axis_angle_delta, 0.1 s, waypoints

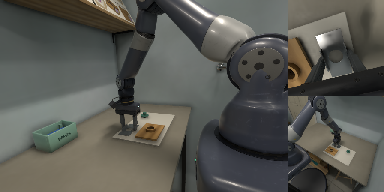R 512 -135 23, -1 0 -100, 100 9 -1, 55. Base. Camera 145 383 321, 46 -86 -23, -89 -46 -5

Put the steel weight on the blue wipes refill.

position: 0.0 0.0 0.0; rotation: -0.14 -0.99 0.05 0.2; gripper: 4.5
base: 0.0 0.0 0.0
